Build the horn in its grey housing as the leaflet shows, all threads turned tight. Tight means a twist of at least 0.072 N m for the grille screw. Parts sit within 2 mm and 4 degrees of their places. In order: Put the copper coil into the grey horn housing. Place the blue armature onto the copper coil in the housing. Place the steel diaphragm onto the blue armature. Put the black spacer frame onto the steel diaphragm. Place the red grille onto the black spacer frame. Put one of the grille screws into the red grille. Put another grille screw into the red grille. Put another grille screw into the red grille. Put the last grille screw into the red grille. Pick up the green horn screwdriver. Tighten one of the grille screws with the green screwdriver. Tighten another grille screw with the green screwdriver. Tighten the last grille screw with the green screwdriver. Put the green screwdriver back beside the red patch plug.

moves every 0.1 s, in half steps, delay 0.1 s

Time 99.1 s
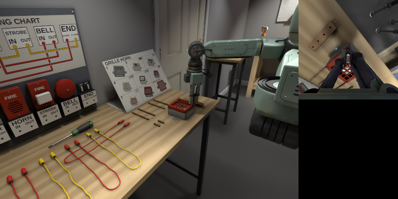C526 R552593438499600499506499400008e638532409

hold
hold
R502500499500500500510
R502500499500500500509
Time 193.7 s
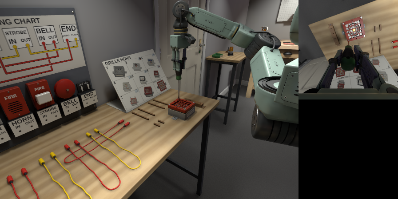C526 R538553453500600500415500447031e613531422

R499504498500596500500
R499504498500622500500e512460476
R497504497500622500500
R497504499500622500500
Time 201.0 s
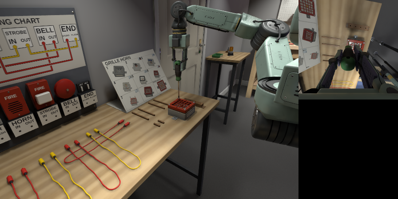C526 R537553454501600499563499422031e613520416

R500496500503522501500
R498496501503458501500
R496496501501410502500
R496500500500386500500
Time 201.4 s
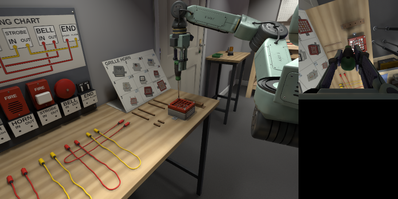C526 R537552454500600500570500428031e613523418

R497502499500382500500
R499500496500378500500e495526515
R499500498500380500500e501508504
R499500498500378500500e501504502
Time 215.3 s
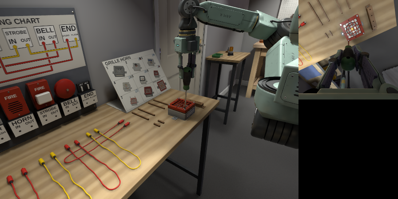C526 R539553422500600499600500506031e624520411

R501502502502626499500e502502499
R503502501502618499500e500508504
R503498501502576499500e499508507
R500494500500526500500
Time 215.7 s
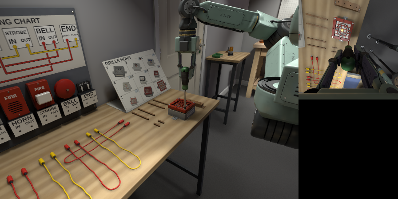C526 R539553422500600500579500438031e624521412

R498494501500458500500e493516514
R497496499502408499500
R497498499500384500500e486536529
R497500499500378500500e487528522
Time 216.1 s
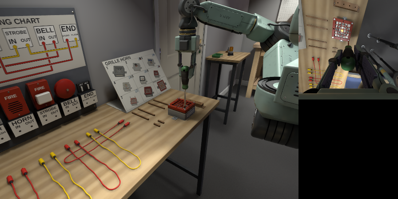C526 R539552422500600500596500470031e621526416

R497500499500382500500e495510509
R499500496500378500500e500500500
R499500496500380500500e504492494
R501500497500380500500e500502500
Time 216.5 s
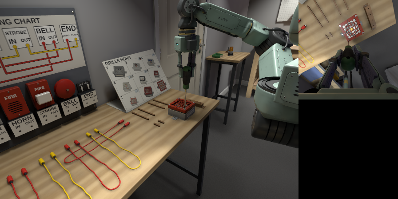C526 R538552422500600500586500552031e621527417

R501500497500378500500e499504503
R499500498500376500500e501502502
R501500497500376500500e503496497
R501498497500380500500e502500499
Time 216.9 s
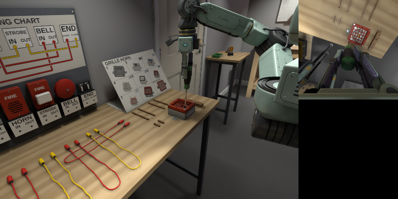C526 R538552421500600500516500599031e621527417

R501498497500380500500e502500499
R502500499500380500500e502500499
R504500499500380500500e504500499
R504500500500380500500e504502499
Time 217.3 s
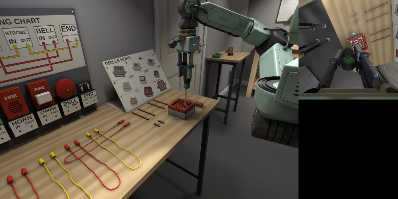C526 R539552421500600500437500577031e621527417

R503500501500378500500e502502499
R503500501500378500500e502500499
R503498501500376500500e501502502
R503498501500378500500e501496497
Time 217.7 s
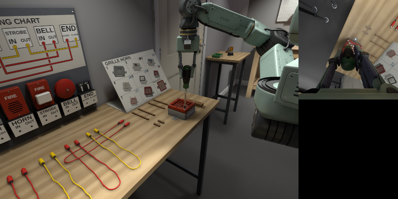C526 R539552421500600500400500503031e622528417

R501500502500378500500e502494495
R501500504500386500500e497506503
R501504502500426500500
R501508502500468500500
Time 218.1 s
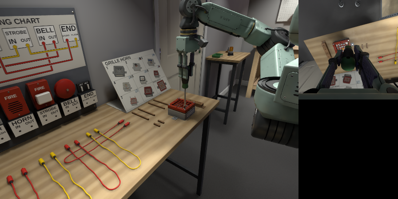C526 R540552421500600500429499429031e622529418

hold
R500502500
hold
hold
R499502498500548500500
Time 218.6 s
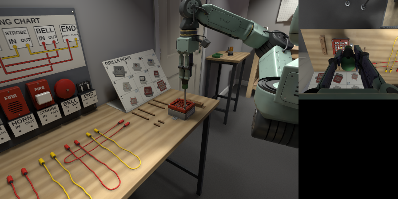C526 R540553422500600500433500425031e621530418

R499502496500596500500e519446460
R499502496500620500500e518444458
R497504497500620500500e508470477
R497504499500622500500e501486491
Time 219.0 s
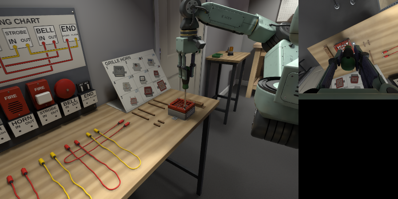C526 R540553421500600500402500479031e624521412

R497504499500622500500e500494496
R498504501500624500500e500500500
R496504501500622500500e498506505
R496504501500622500500e498506505
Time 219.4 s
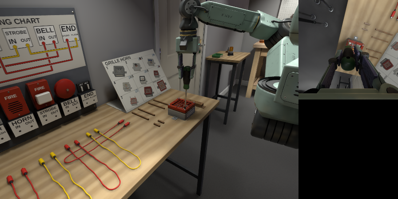C526 R539553421500600500420500560031e624520411

R496504501500622500500e499502503
R498504501500620500500e501502502
R497504503500622500500e501502502
R499504503500622500500e500502500
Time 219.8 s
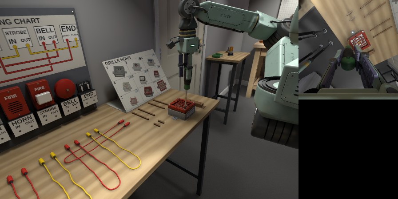C526 R538553421500600500504500600031e623520411

R499504503500622500500e501502502
R499504503500622500500e501504502
R500504504500622500500e501504502
R500504504500622500500e502500499
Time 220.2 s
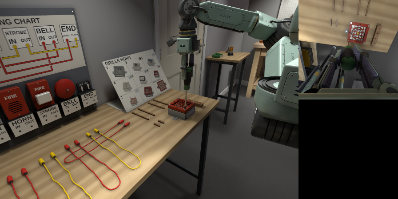C526 R538553421500600500571500570031e623520411

R501504504500622500500e504500499
R501504502502620499500e503504501
R501504502502620499500e501508504
R503504501500622500500e503506503
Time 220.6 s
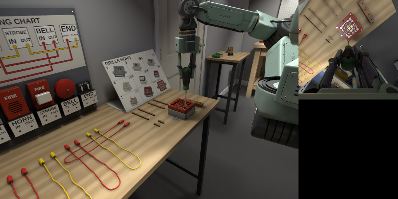C526 R539553422500600500600500492031e623520411

R503504503500614500500e506500498
R503498501500572500500
R500494500500524500500
R498494501502458499500
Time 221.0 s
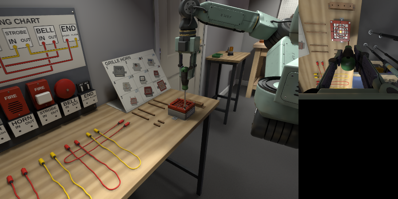C526 R539553422500600500575500434031e624519411

R498496501500408500500e487536531
R497500499500384500500
R497500499500378500500e487536527
R497500497500380500500e493512509
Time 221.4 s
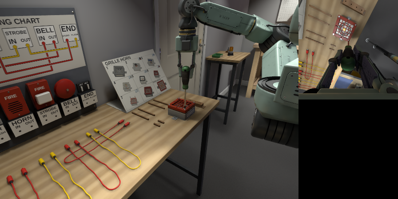C526 R539552422500600500600500490031e621527417

R499500496500378500500e497504503
R499500496500378500500e499504503
R499500498500376500500e500500500
R501500497500376500500e503496497
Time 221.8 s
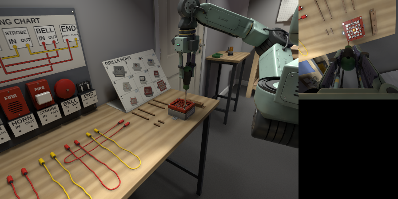C526 R538552422500600500573500568031e621528417

R501498497500378500500e502498499
R501500497500378500500e502500499
R501500497500378500500e502500499
R502500499500378500500e504500499
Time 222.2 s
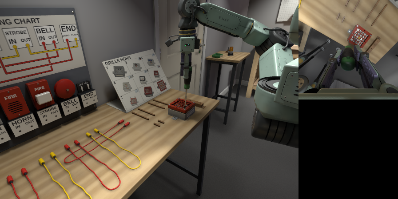C526 R538552421500600500495500600031e621527417

R502498499500380500500e502500499
R502500499500378500500e502502499
R504500499500378500500e504500499
R504500500500378500500e503498497
